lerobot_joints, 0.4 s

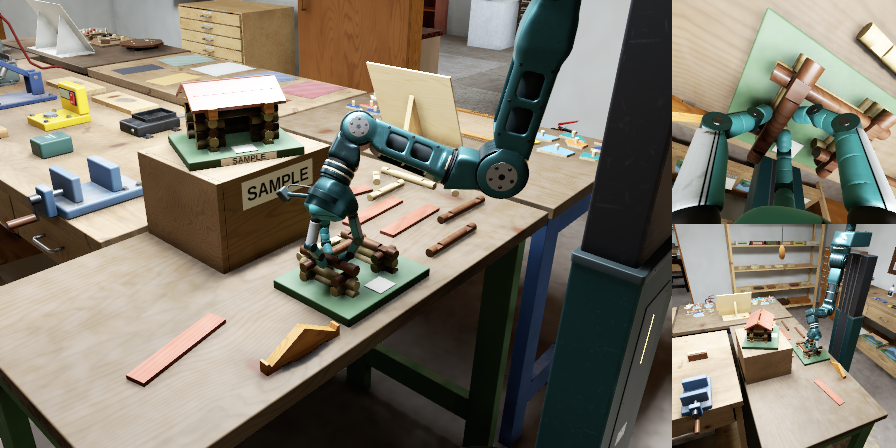R joints -31 2 107 34 -86 125, 340 226 77, 0 0 -100, 0 -100 0, 25, tips 0 -23 152, 17 10 151, -17 10 151. Torso joints 824. Base. Camera -366 979 648, 61 -66 -44, -73 -68 1
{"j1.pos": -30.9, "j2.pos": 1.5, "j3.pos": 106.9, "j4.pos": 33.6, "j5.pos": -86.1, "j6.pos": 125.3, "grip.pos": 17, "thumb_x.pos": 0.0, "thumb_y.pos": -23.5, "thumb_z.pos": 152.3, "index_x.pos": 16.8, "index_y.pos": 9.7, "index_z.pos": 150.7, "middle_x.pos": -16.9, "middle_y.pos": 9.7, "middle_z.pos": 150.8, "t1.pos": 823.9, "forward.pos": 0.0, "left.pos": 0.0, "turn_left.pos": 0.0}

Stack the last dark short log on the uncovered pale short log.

{"j1.pos": -31.5, "j2.pos": 0.6, "j3.pos": 107.2, "j4.pos": 32.5, "j5.pos": -84.4, "j6.pos": 123.8, "grip.pos": 7, "thumb_x.pos": 0.0, "thumb_y.pos": -18.9, "thumb_z.pos": 150.6, "index_x.pos": 15.9, "index_y.pos": 6.7, "index_z.pos": 150.2, "middle_x.pos": -16.8, "middle_y.pos": 6.7, "middle_z.pos": 151.1, "t1.pos": 823.9, "forward.pos": -0.2, "left.pos": 0.0, "turn_left.pos": 0.0}
